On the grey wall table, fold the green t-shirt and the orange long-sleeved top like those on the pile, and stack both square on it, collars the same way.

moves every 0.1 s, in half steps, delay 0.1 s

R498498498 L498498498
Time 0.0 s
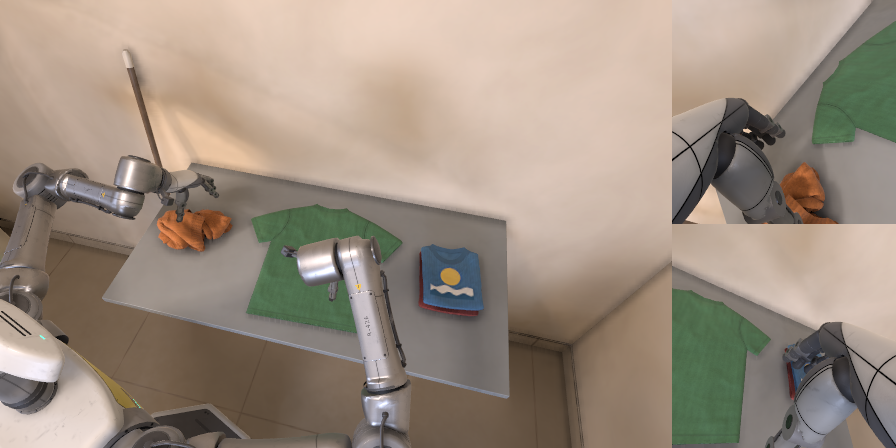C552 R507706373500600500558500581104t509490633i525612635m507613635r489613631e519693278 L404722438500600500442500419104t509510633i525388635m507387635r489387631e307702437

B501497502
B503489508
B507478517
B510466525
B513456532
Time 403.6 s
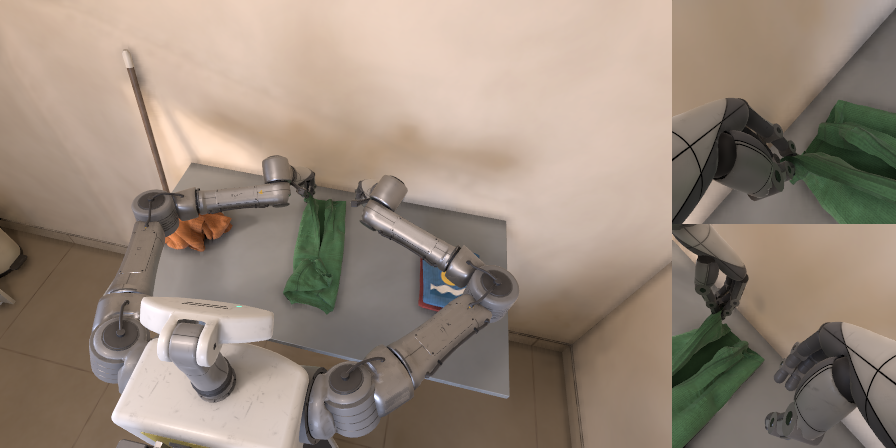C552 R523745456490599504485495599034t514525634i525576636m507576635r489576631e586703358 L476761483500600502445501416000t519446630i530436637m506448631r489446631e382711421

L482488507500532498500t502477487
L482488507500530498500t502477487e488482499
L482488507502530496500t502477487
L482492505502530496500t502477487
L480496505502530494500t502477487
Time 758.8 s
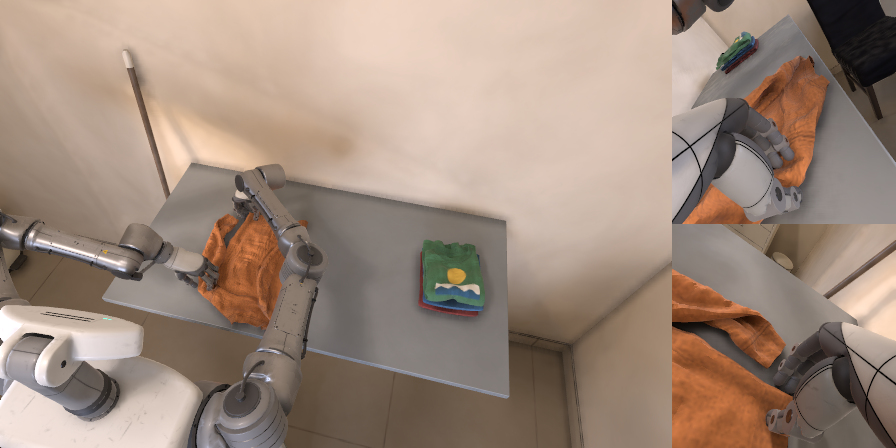C552 R429772471504600498408505540028t515528634i525572635m506573635r489574631e482716383 L402771403509600499401509505030t515473634i525426635m506426635r489425631e292691394

hold
hold
Ri500501500
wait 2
R502506496 L500500498
L500502498
Rt500501499i501502501 L502504498
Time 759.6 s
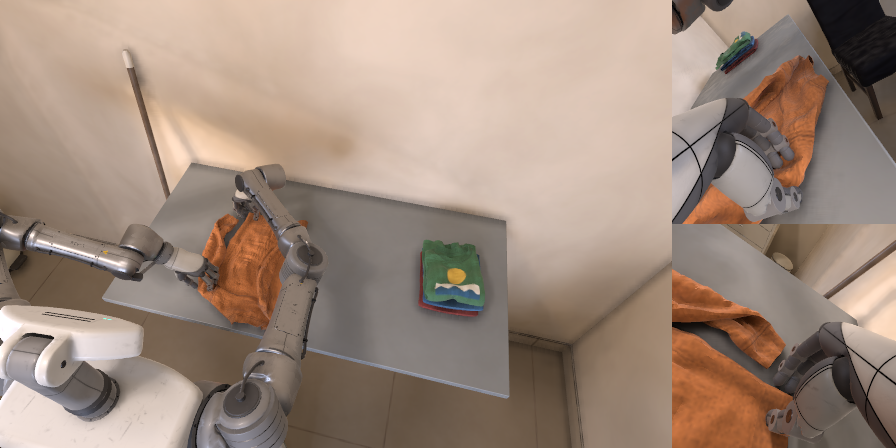C552 R429772471504600498408504540028t515528634i525572635m506573635r489574631e482716383 L402772403509600499401509505030t515473634i525426635m506426635r489425631e292692394

hold
hold
L502504498t500497500r500502500
Rt500499501 Lt500493499i500503500m500502500r500506500
Lt501490498i500504499m500503499
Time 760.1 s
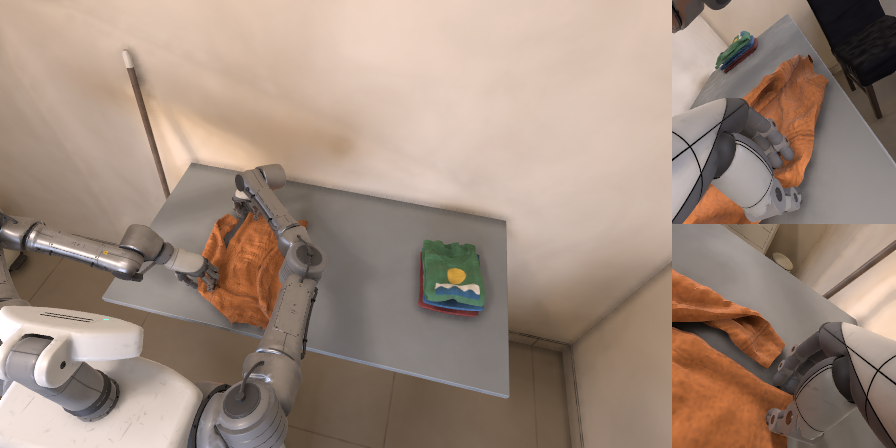C552 R429772471504600498408504540027t515529634i525572635m506573635r489574631e482716383 L402772403508600499400508505030t515473634i525426635m506426635r489426631e292692394

Lt501491498i500504499
Ri500503501 Lt500496500m500502500r500502500
Lt499501501i500500501m500500501
Lt499504501i500499501r500501500
Ri500504501 L502502498t499503501m500501500r500502500
R502504494 L502504498r500503500
Ri501504500 L500504498t499503501
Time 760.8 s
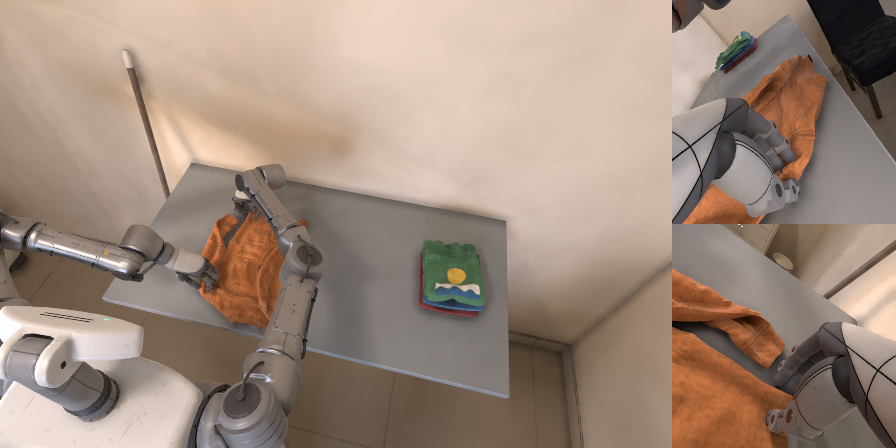C552 R429772471504600498408504540028t515529634i524572636m506573635r489574631e482716383 L402772403509600499401509505019t516465633i525430635m506430635r489433631e292692394

R502506496t500501500i501501500m500498500r500498500
R502506496i501500500 L502504498t499504501m500499500r500499500
R504504494t500502500 Lr500496500
Rt500503499r500497500 L504502498t499505501r500494500
R506506494t501509498i499496499m500498499r500495500 Lt499503501m500501500r500497500
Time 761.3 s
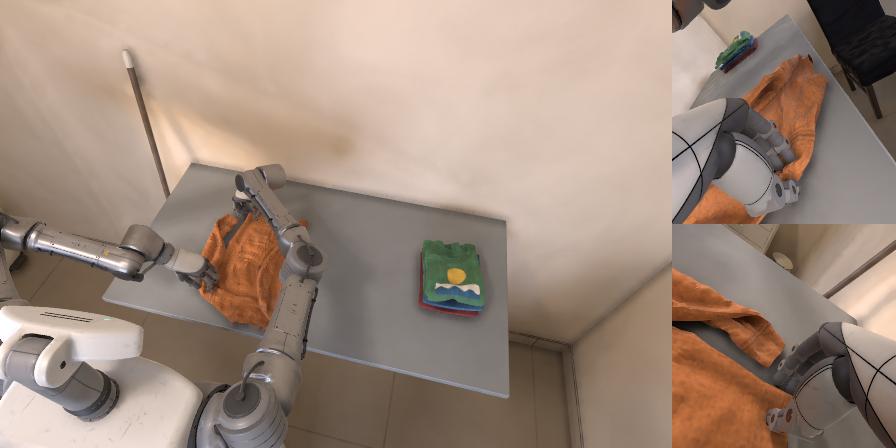C552 R429772471504600498408505540026t515530634i525573635m506571635r489572631e482716383 L402772403508600499401509505019t516465633i525430635m506429635r489432631e293692394

R506506494t502518495i499490497m500495498 L504504498t499500500i500501500m500501500r500502500
R506506492t502526491i498484495m500493497 L504504498t500492498i499505499m500502499r500504500
R506504494t503528487i498483494m500491497r500498500 Lt502481494i499511497m500505498
R506502496t501521490i499488496m500493498r500498500 L506502498t503471489i498516495m500508497r500502500
R506502494t501518491i499488496m500495499r500498500 L506500496t502474488i499515494m500508497r500502500
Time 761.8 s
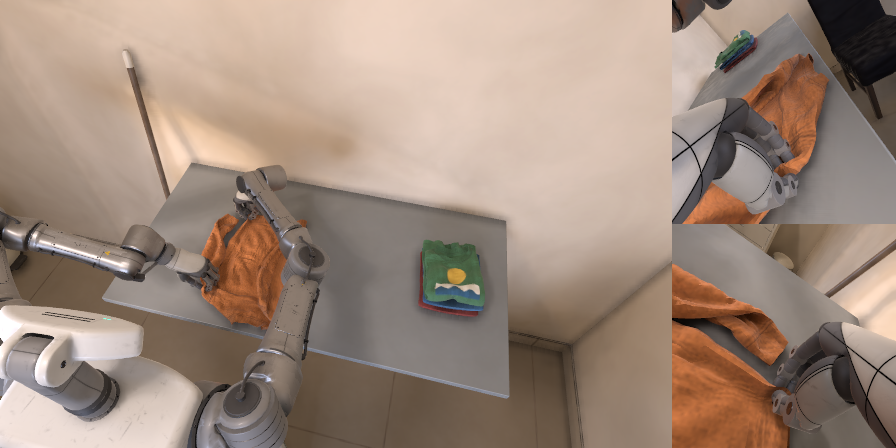C552 R430773470504600498408505540000t519549629i524563632m506563632r489567631e483717382 L403773403508600499401508505004t518455630i524437633m506433633r489433631e293693394

R506502494t501518491i498487496m500496499r500497500 L506500496t501480490i499513495m500506498r500502500
R506504494t501518491i498486495m500495499r500497500 L504502496t501480490i498514495m500505499r500503500
Rt501519491i498485495r500497500 L504502496t501480490m500505499
R508506494t501519491m500495499 L506504498t502479490i498516495m500506499r500503500
Rt501520490i498484494m500494498r500498500 Lt502478489i498516494
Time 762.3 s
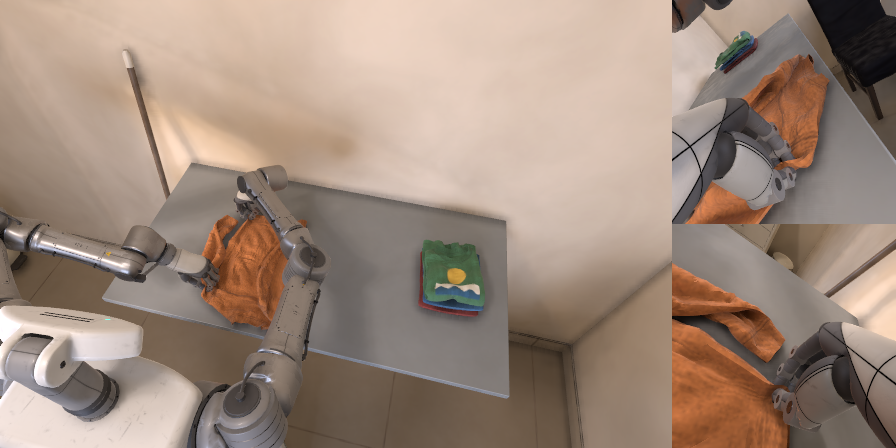C552 R431773470504600498408504540000t519550630i524564634m507561633r489562631e484717382 L404773402509600499401509505000t518452630i524437634m506439633r489437631e294694395

R508506494t501520490i498483494r500498500 L504504498t502477489i498517494m500506498r500502500
R508506494t502520490i498482494 L504504498t502476488i498517493m499507497r500502500
R508506494t502521489m499493497 L506504498t502476488i498518493r500502500
R508506494t502522489i497482493r500499500 Lt502476488
R508506494t502522489i497481493r500498500 L504504498t502476488m500506498r500501500
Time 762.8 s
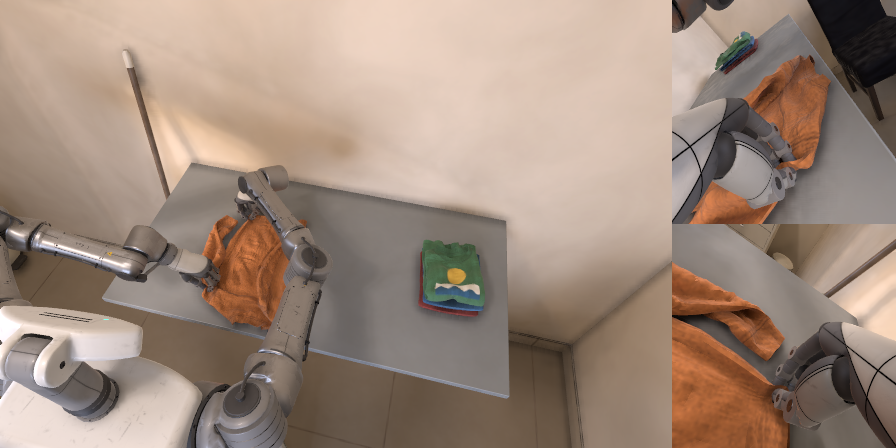C552 R431773470504600498408504540000t519550630i525563634m506560633r489560631e485717382 L405773402509600499401509506000t518452631i524437634m506440633r489440631e294694395

R508506494t502522488m500493497 L504506498t502475488
Rt502522488 Lt502475488r500501500
Rt502523488i497480492m500492497r499499500 L502504498t502475487i498519492m500507497
Rt502523488 Lt502475487r500501500
Rt502523488r500499500 Lt502475487i497520492
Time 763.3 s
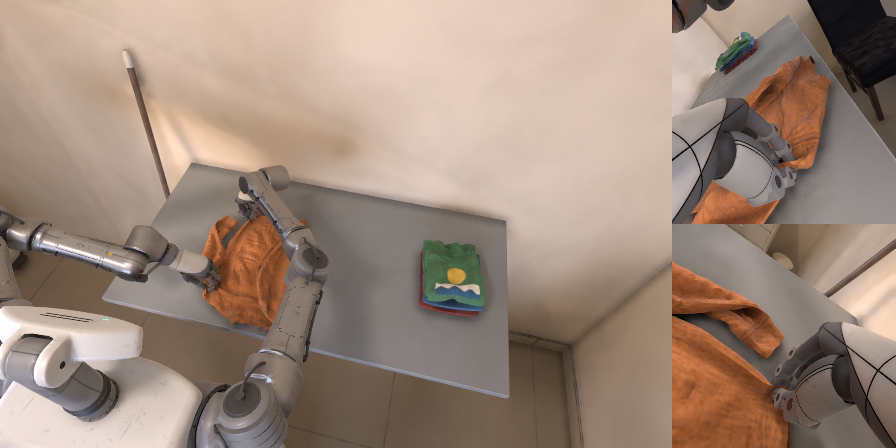C552 R432773470504600498408504540000t519551630i526563635m506560634r489558631e485717382 L405773402509600499401509506000t518452631i525437635m506440634r489441631e294694395

Rt502523488r500499500 Lt503475487r500501500
Rt502524487m500491496 L500506498t503474487
Rt502524487r500499500 Lt503474487
Rt502524487 Lt503474487m500507497
Rt502524487 Lt503474486i497520492m500508497r500501500
Rt502524487i494481492 Lt503474486
R504506496t502524487 L502504500502500502500t503474486
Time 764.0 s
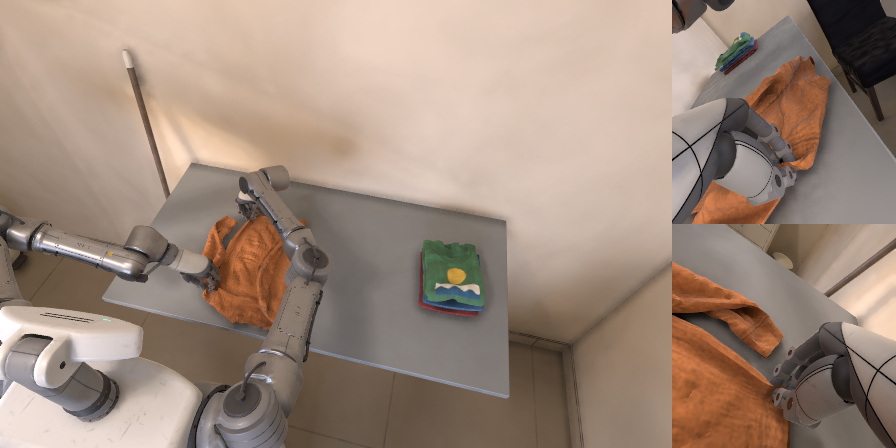C552 R432773470504600498408504540000t519551630i527562635m507559634r489557631e485717381 L405773402509600499401509506000t518452631i525437635m506440634r489442631e294694395

R504502496500498500500t502524487 L504496498502502504500t503473486i497521491
R504498498502496504500t502524487i497479491 L506486498502502508500t503473486
R502492498504496506500t502524487 L508476498501502510500t503473486m500508496r500501500
R502488496504496506500t502524487 L510470495501502510500t503473486m500509496
R500484494504496506500t502524487 L508470492502504508500t503473486i494520492
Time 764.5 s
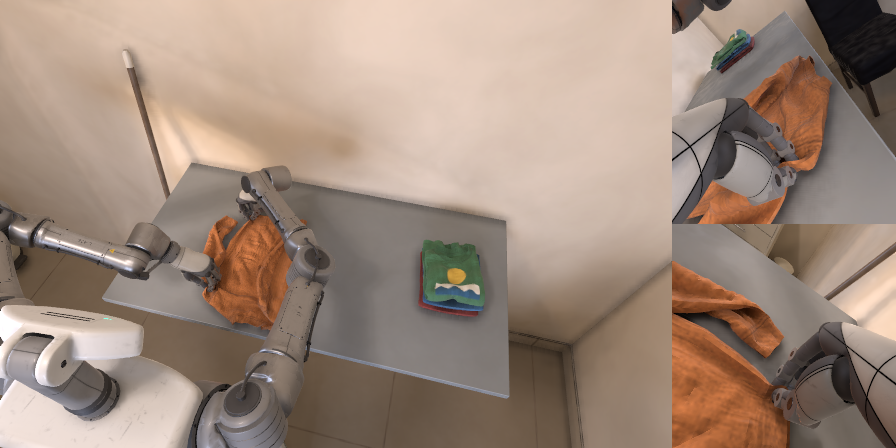C552 R432772470501600499407501538000t519551631i525563635m507559634r489557631e487718381 L406770403504600500400504507000t518452632i528438635m506440634r489443631e298690398

R502484494504498506500t502524487 L508472494502504508500t503473486
R504488496504498508500t502524487 L514476495501504510500t503472486
R506490496503496510500t502524487 L520480493501502512500t503472485i494520491r500501500
R508492494503496510500t502524487 L522482493501502514500t503471485i494521491m500510496
R508490494504496508500t502524487 L523482491501504514500t503471485
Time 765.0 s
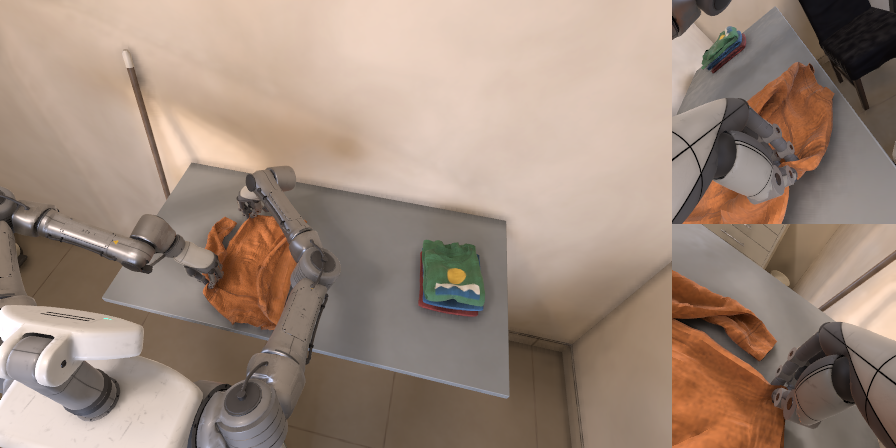C552 R432769469495600502406494535000t519551631i525563635m507559634r489557631e489719380 L409764402496600501401496510000t518452632i526438636m506440635r489444631e303685400

R510492495504496508500t502524487 L525482491503504512500t503471485i499523490r500501500
R510492495501496510500t502524487 L523482491503502512500t503471485i501524490
R508492494501496510500t502524487 L523482491501502512500t503471484
R508490494504496508500t502524487 L523480491501502512500t503471485m499511495r500501500
R508490494504496508500t502524487 L523482491501502512500t503471484
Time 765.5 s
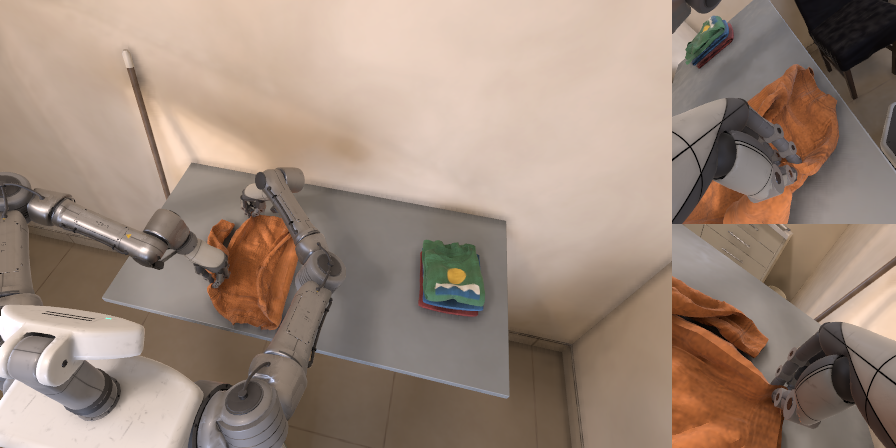C552 R434768469486599504406486531000t519551631i525563635m507559634r489557631e492720379 L414760400485599502402484512000t518451632i530440636m507441635r489445631e313679405

R508492494503496510500t502524487 L523482491501504512500t503471484
R508496494503496510500t502524487 L525490491503504512500t503471484r500501500
R512498495503496510500t502524487 L527498490503502514500t503471484
R512498493501496510500t502524487 L529502490503502514500t503471484
R512498493502498508500t502524487 L529502490503504512500t503471484e559486511
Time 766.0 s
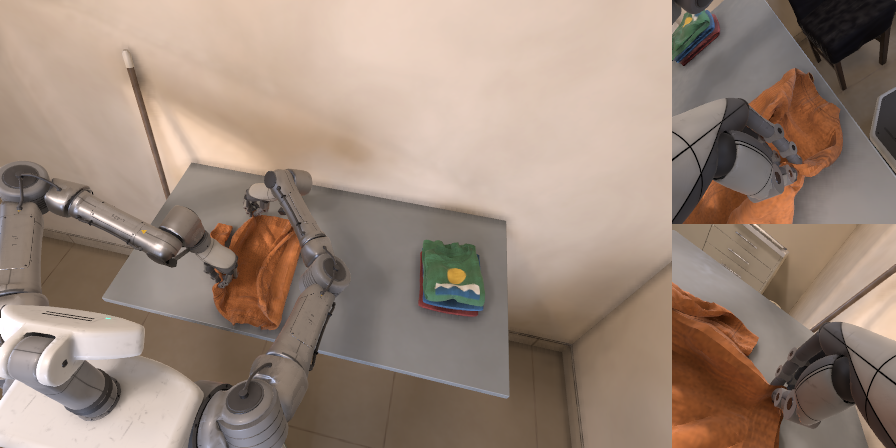C552 R436766469477597506407476527000t519551631i525563635m507559634r489557631e495723377 L420757399472596505405472514000t518451632i530440635m506441635r489446631e329674410

R510498493504498508500t502524487 L529502490503504512500t503471484
R510498495504496508500t502524487 L529502492503502512500t503471484
R512500495501496510500t502524487 L527504490501502514500t503471484
R510500495501496510500t502524487 L527502492501502512500t503471484
R512500495503496510500t502524487 L527502492503504512500t503471484
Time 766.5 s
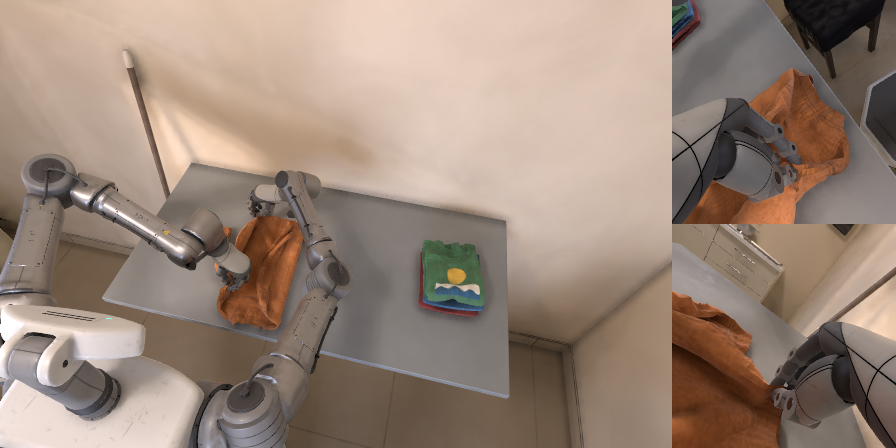C552 R439766468469595507408468524000t519551631i525563635m507559634r489557631e497725376 L427758397461592507410460516000t518451632i530440635m506441635r489446631e344671412

R510498493504496508500t502524487 L527502492503504512500t503471484
R508500492502496506500t502524487 L525508489503502510500t503471484
R508504494502498506500t502524487 L521514491504500508500t503471484
R506506494502498506500t502524487 L516518493502500508500t503471484
R506506494502498506500t502524487 L516516493502500508500t503471484
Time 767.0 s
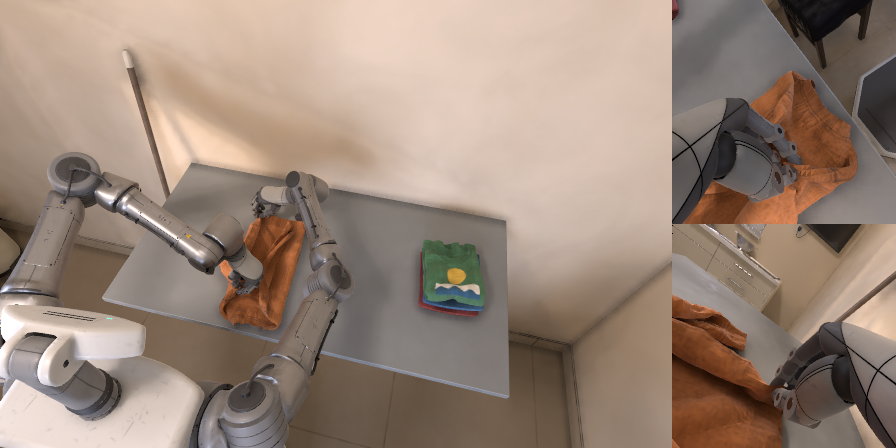C552 R441767467462592508410462520000t519551631i525563635m507559634r489557631e497726375 L433760396453588510414452517000t518451632i530440635m506441635r489446631e355671412

R506504494502498506500t502524487 L518516493502500508500t503471484
R506504494502498506500t502524487 L519516491502500508500t503471484
R506504494502498506500t502524487 L518516493504500508500t503471484
R506504494502498508500t502524487 L518516493504500508500t503471484
R506504494502498506500t502524487 L518518493502500508500t503471484
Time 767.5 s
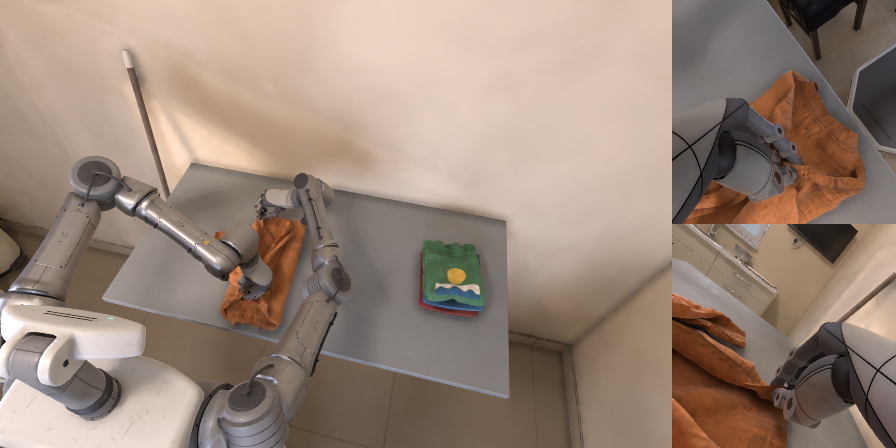C552 R443769467457590509412456518000t519551631i525563635m507559634r489557631e496727375 L437764394446583511418445516000t518451632i530440635m506441635r489446631e365673411

R506504492500498506500t502524487 L516516493502500506500t503471484
Rt502524487 L508510494t503471484
Rt502524487 Lt503471484
Rt502524487 Lt503471484
Rt502524487 L498498498500500500500t503471484
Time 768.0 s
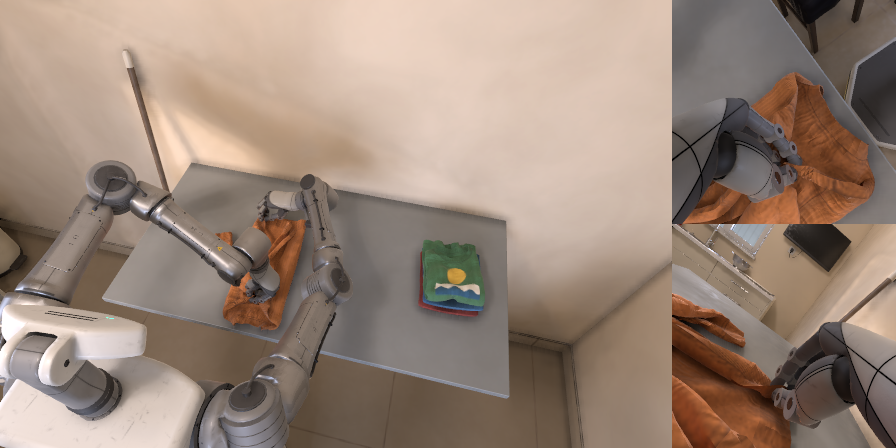C552 R444770466453588508414452517000t519551631i525563635m507559634r489557631e496727375 L441768393442581512421441515000t518451632i530440635m506441635r489446631e372675411

Rt502524487 Lt503471484
Rt502524487 Lt503471484
Rt502524487 Lt503471484
R496498496t502524487 Lt503471484
Rt502524487 L496498500t503471484
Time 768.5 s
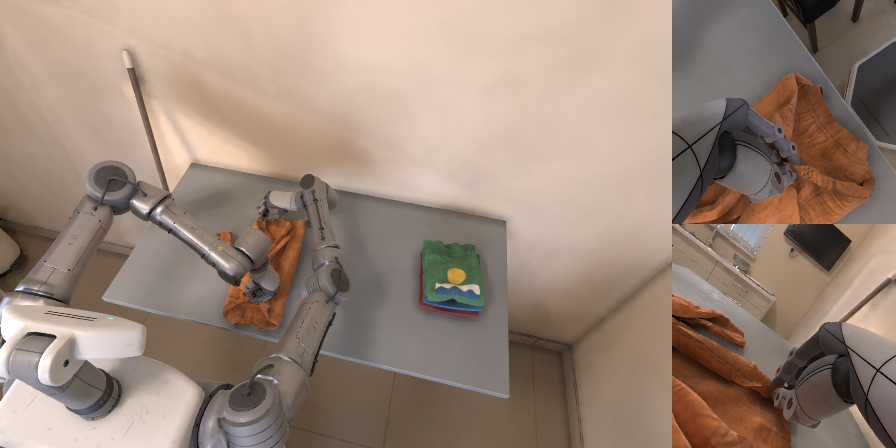C552 R444770466453588508414452517000t519551631i525563635m507559634r489557631e496727375 L441768393442581512421441515000t518451632i530440635m506441635r489446631e372675411

Rt502524487 Lt503471484
R498496496t502524487 L498498498t503471484
Rt502524487 Lt503471484
R498496496502500500500t502524487 Lt503471484
Rt502524487 Lt503471484
Rt502524487 Lt503471484
